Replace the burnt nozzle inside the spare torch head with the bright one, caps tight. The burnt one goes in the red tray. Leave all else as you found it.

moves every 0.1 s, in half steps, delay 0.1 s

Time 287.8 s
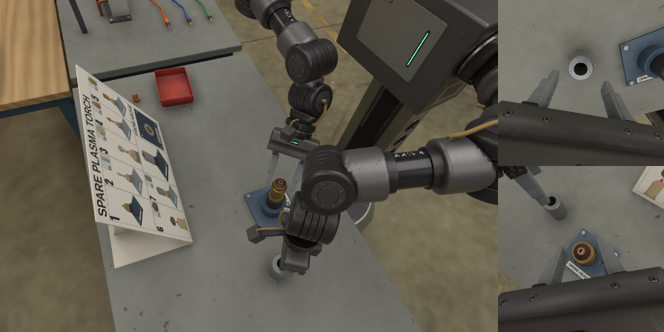C557 R531660340478577441406500534049e513593432 L533667299500600500522500598067e591578308

R499500499500500500460
R500500500500500500460 L500500500
R501500501500500500460
R501500501500500500467
hold
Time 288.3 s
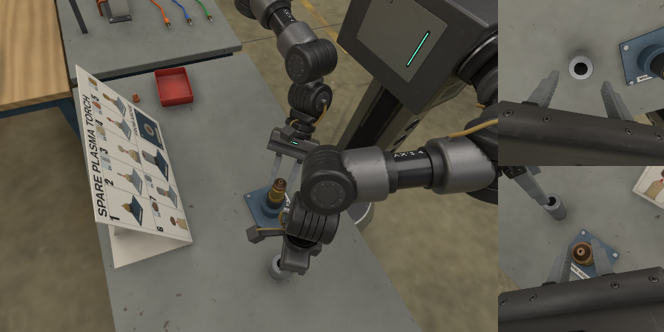C557 R531660340478577441406500534031e513593432 L532667299500600500522500598067e591579308

hold
R500480500 L500500500500542500500
R500460503 L500500500500586500500
R494456517500502500500 L500498500501604501500e503494500
R487466535500506500500 L501496501500604500500e501502499
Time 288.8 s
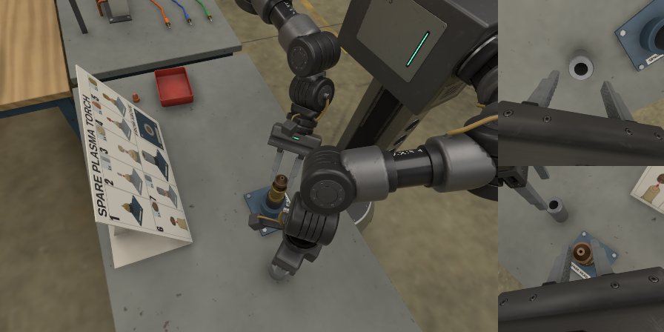C557 R530654341478578441406500535030e513589433 L533667299500600500566500575067e591577308

R477484562500510500500e473478541 L499498501500604500500e501504499
R469506582500512500500e465486555 L499500501500602500500
R465526589500512500500e462506558 L500500500500604500500e500500500
R469546585500512500500 L499498501500606500500
R476564572500512500500 L500500500500604500500e501502499
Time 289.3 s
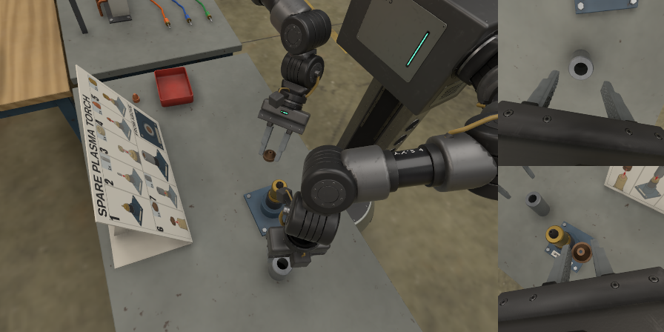C557 R522657361472577443410500544030e504589447 L532667299500600500599500487067e591577309

R479576561500510500500 L500500500500602500500e500506497
R480584557501508499500 L501502499500604500500
R482584552501508499500 L500500500500604500500e500500500
R482580549501508501500 L500498503500604500500
R486578542499506501500 L501498501500604500500e501500499
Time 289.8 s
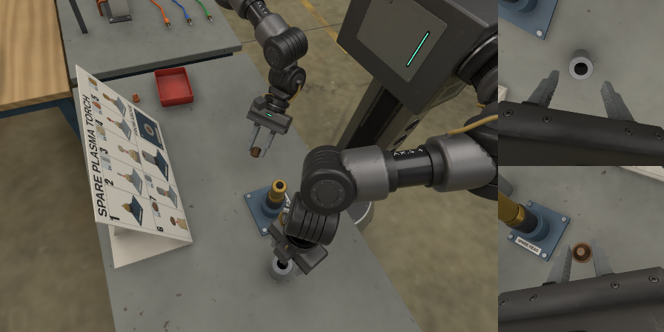C557 R517677375468578446414500551030e499601454 L532667299500600500554500416067e591577308

R493570527500504500500 L500498500501604501500e504504496
R497560511 L500502500501604501500
R499540501 L501500499500602500500e500500500
R501526501 L500498500500604500500
R500512503 L500500500500604500500e500502500
